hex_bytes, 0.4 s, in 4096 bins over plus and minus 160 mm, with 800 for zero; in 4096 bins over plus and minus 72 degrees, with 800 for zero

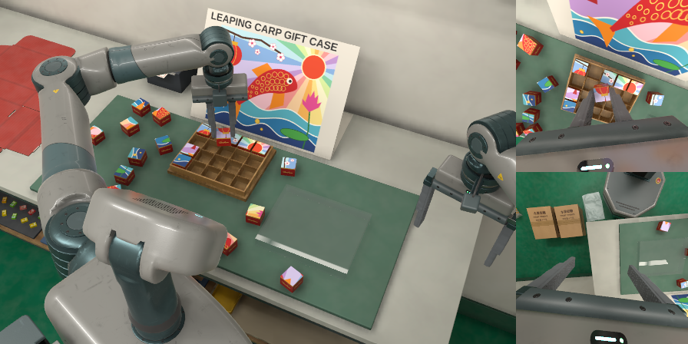R 351 870 598, 0 100 0, -78 0 62, 128. L -97 1020 1030, 0 100 0, 100 0 6, 35. Base. Camera 1921, -1 75 66, 100 1 0

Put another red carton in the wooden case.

8008008008008008000008795CD8718008089DBC2F800800800
